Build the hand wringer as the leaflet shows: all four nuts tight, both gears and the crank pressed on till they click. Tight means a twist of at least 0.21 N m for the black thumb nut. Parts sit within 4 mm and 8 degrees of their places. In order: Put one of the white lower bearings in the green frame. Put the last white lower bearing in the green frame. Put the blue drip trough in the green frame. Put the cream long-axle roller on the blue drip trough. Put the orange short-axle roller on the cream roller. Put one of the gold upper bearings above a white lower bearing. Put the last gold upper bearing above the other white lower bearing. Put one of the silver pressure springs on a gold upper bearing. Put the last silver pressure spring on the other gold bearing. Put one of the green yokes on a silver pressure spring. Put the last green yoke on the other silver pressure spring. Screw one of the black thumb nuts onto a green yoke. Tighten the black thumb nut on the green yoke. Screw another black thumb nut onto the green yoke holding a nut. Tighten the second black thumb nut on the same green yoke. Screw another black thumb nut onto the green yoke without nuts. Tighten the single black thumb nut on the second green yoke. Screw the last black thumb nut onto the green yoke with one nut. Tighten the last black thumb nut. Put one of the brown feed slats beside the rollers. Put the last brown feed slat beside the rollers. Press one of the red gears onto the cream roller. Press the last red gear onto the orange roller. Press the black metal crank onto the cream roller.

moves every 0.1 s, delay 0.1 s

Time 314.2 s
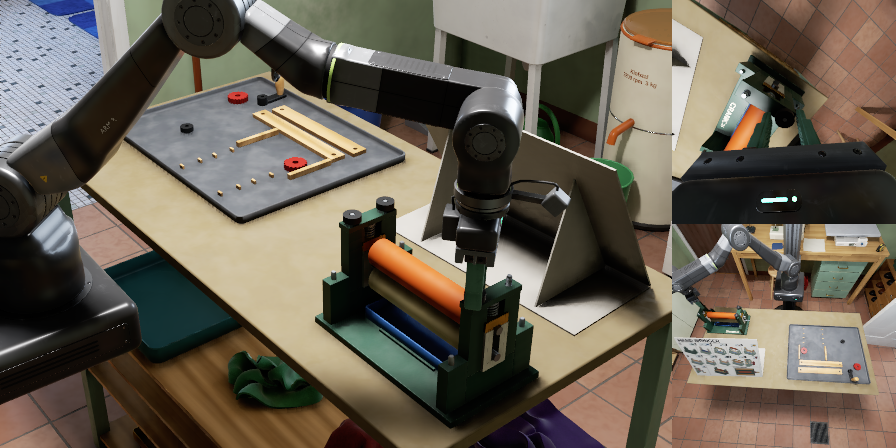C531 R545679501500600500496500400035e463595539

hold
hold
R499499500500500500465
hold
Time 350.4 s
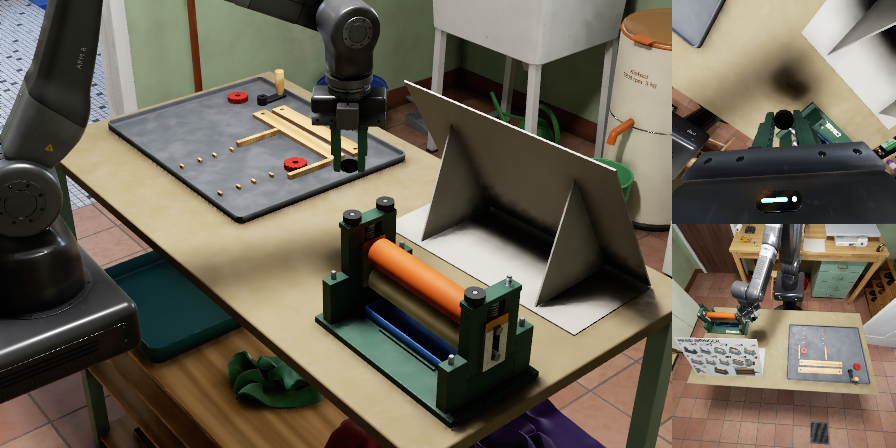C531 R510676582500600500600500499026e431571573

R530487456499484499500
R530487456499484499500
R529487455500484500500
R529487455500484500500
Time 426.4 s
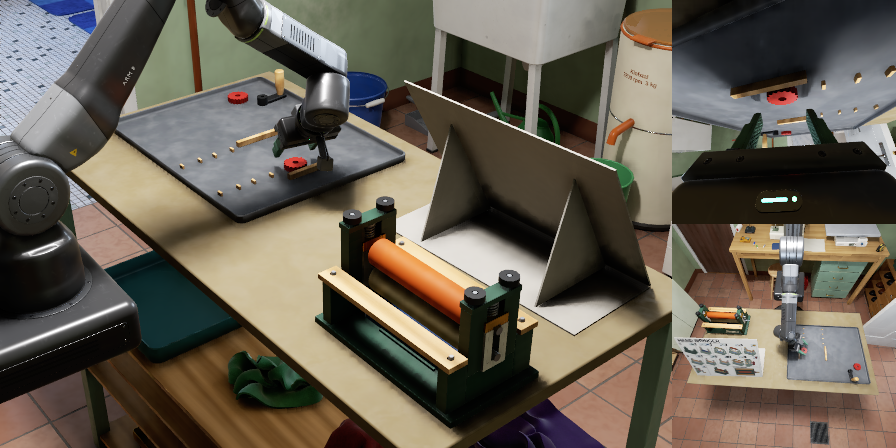C531 R481712674471571564409500458063e448595608

hold
hold
hold
R500499499
hold
R500499499
R500500499
hold
hold
hold
R499499499
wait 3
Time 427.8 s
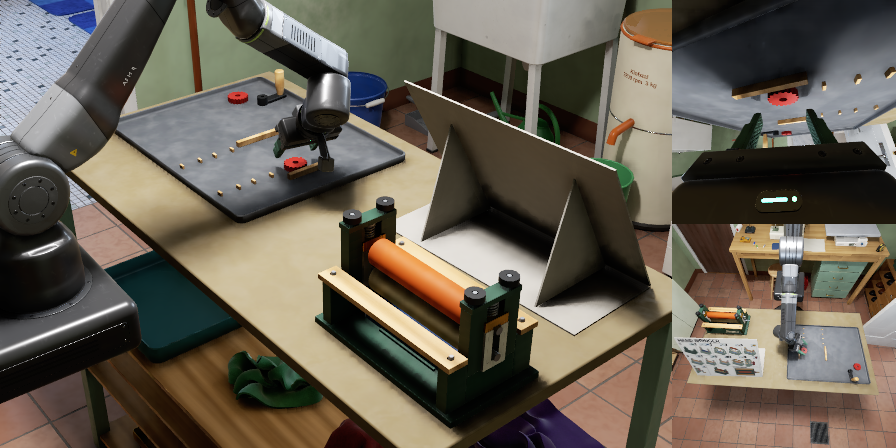C531 R481712674471571564409500458063e448595608

R499510499
R498520499
R499518499
R500509500
R499503499
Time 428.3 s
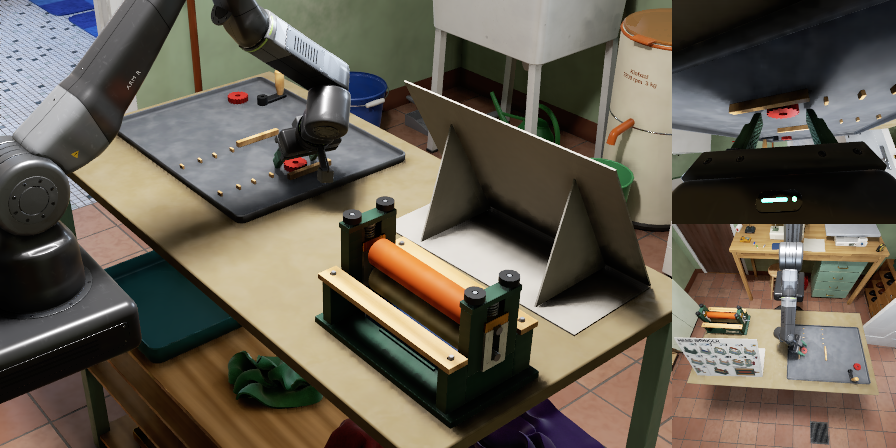C531 R481718674471571564409500458063e451599610

hold
hold
R500499500500500500460
R500500500500500500460
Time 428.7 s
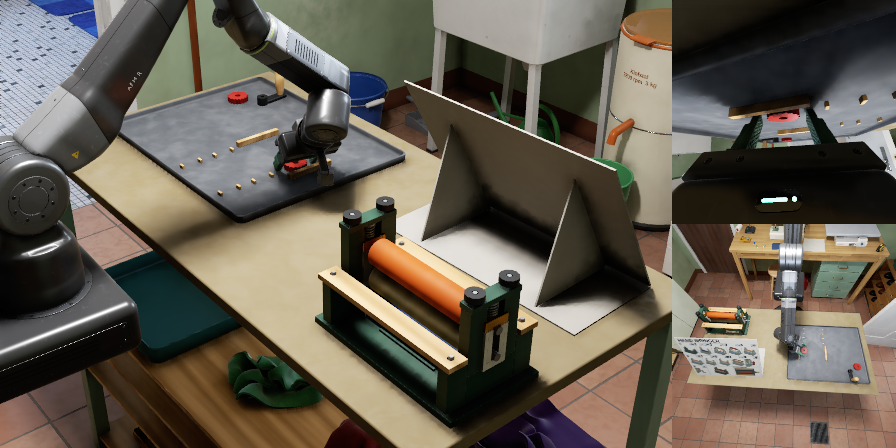C531 R481719674471571564409500458063e451599610

R499500499500500500460
R499499499500500500460
R499499500500501500460
R499499500500500500490
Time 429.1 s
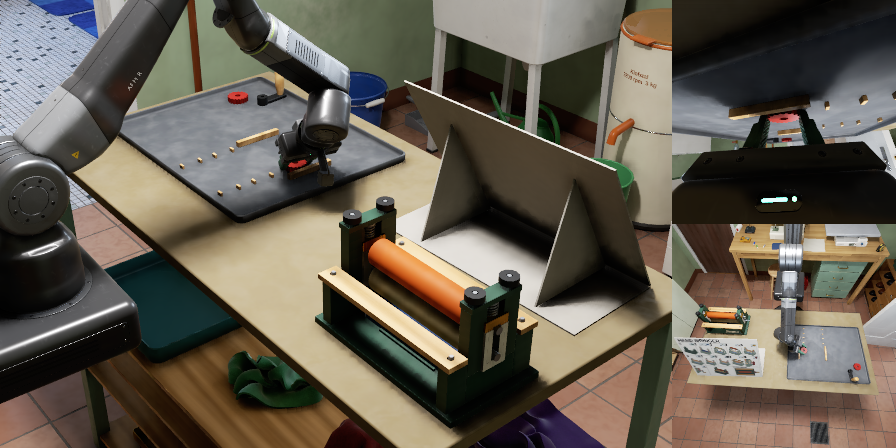C531 R481719674471571564409500459041e451599610

R499499499500500500490
R500499499500500500490
hold
hold
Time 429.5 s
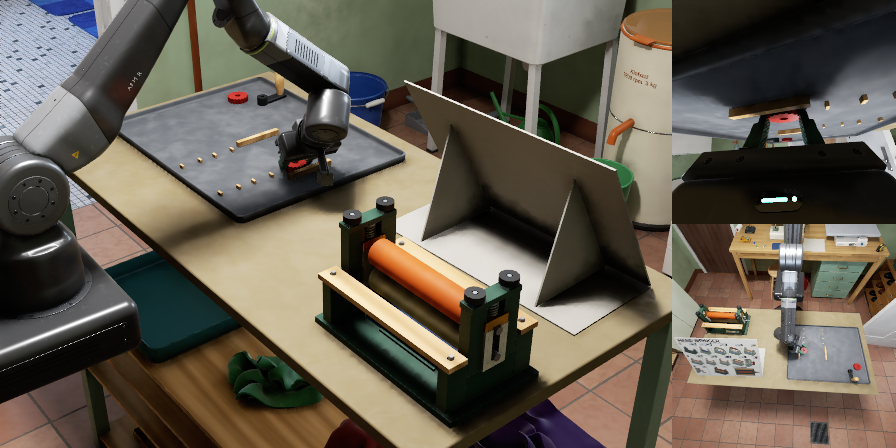C531 R481719674471571564409500459041e451599610

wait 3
R500486498499500499500
R500473494497500498500
R502473481492499496500
R506482468487497494500
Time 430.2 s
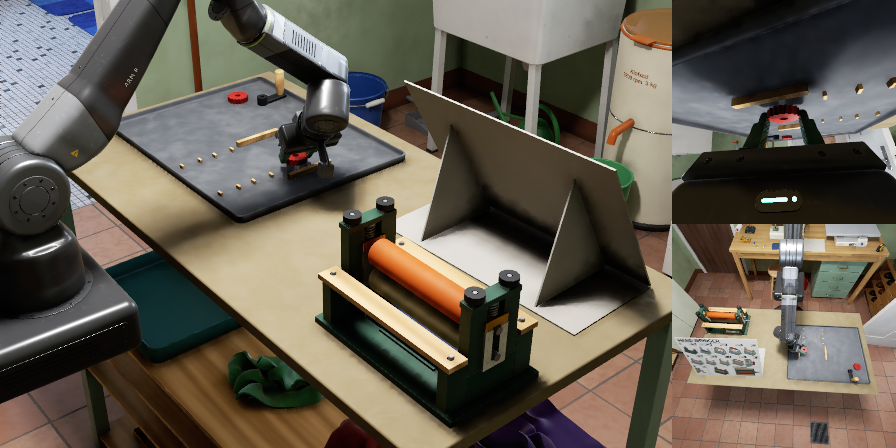C531 R481712672472574562409500459041e446592607

R508488462484497492500
R508491460484497491500
R508492458484498491500
R509493458483498491500
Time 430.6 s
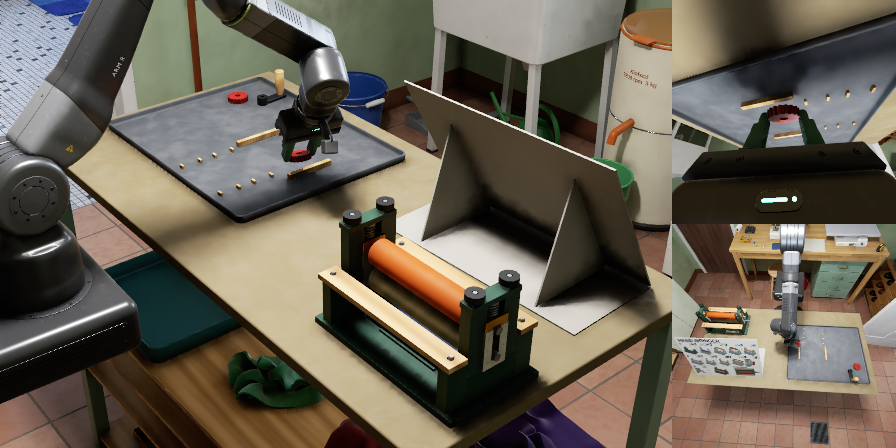C531 R484707655479588543411501455041e439584602

R509493458483497491500
R509494458484497491500
R509494457484497491500
R509493457484497491500
